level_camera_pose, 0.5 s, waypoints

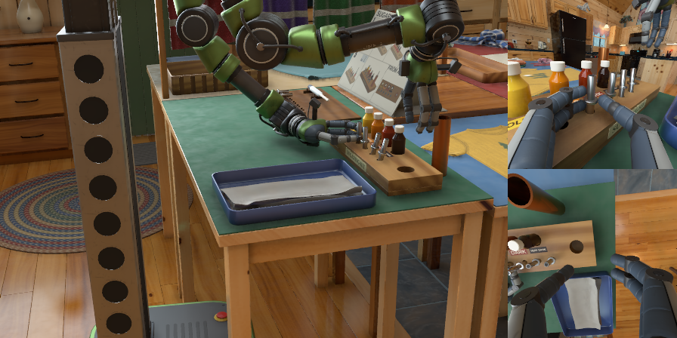R 336 422 1346, 0 100 0, 23 0 -97, 53, tips 0 -35 145, 12 34 147, -12 34 146. L 243 529 1580, 90 0 -44, -44 3 -90, 16, tips 0 17 145, 12 -17 147, -12 -16 146. Base. Camera 1389, -1 36 93, 100 3 0
R584605586500600500523500403053t500500500i500500500m500500500 L561632645590500456456503410016t500500500i500500500m500500500 B500500500

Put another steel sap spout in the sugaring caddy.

L561632645590500456456503410025t500505500i500496500m500493500
